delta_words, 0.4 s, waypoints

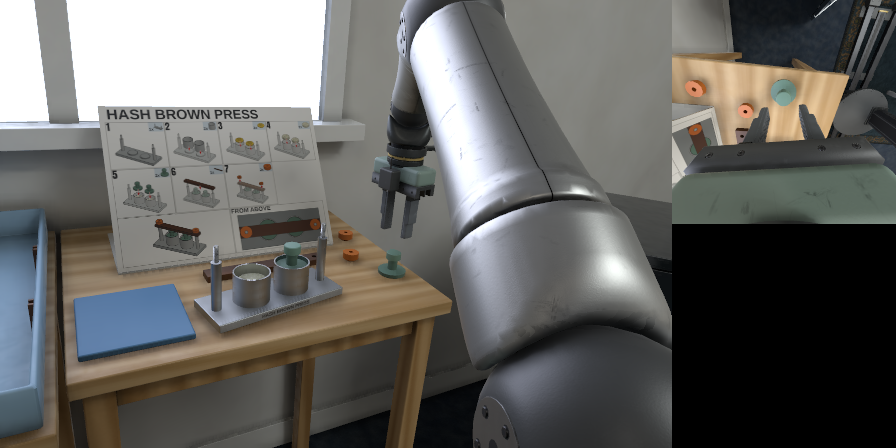R 137 325 859, 0 100 -1, 62 0 -78, 42. Base. Camera 421, 3 36 93, 100 -8 0

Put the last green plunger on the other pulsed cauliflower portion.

R right 2 down 53 away 2 tipaway 0 B500500500
